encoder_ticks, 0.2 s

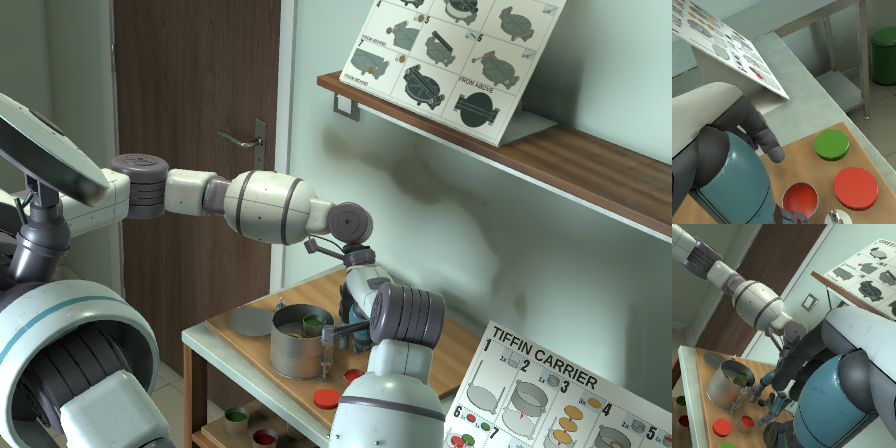R joints 41 60 23 131 108 -78 -13, 495 -291 1224, 22 36 -91, 47 77 42, 33, tips 22 31 153, 34 84 154, 9 85 154. L joints 105 28 -85 83 113 -64 -37, 721 -61 957, -21 -3 -98, -3 100 -2, 37, tips 21 -18 153, 22 -98 155, 8 -54 93. Torso joints 457. Base. Camera -379 -1217 2075, 58 66 -47, 77 -63 7
2510,2729,2306,3543,3275,1163,1902,33,22,31,153,34,84,154,9,85,154,3242,2363,1080,2992,3332,1321,1624,37,21,-18,153,22,-98,155,8,-54,93,457,0,0,2048

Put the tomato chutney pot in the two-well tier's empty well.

2510,2728,2305,3542,3275,1163,1902,33,22,31,153,34,84,154,9,85,154,3240,2364,1080,2993,3328,1325,1624,38,22,-17,153,22,-98,155,8,-54,93,457,0,0,2048
